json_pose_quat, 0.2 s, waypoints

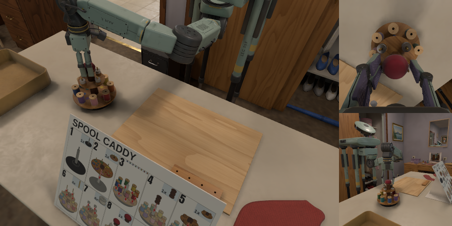R 695 -292 164, 0 0 -100, -78 -62 0, 59. Base. Camera 1168 325 709, -60 -32 -73, -52 85 5
{"arm": {"position": [0.695, -0.292, 0.164], "rotation": [0.001, 0.901, -0.434, 0.002], "gripper": 0.059}, "base": [0.000, 0.000, 0.000]}

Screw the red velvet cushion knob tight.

{"arm": {"rotation": [0.000, 0.975, -0.221, 0.002]}}
